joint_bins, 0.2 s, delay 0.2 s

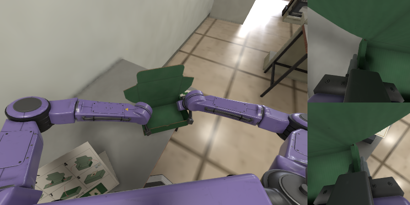R joints 63 61 95 116 -113 -73 78, 518 -215 123, 45 6 -89, 13 -99 0, 13. L joints 85 21 70 106 -103 -89 130, 482 22 122, 45 5 -89, 12 -99 0, 13. Torso joints 823. Base. Head -7 54. Camera 123 -8 749, 58 -7 -81, -12 -99 0

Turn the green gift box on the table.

129 107 131 110 129 121 132 19 129 139 128 122 124 140 108 19 128 128 128 128 128 128
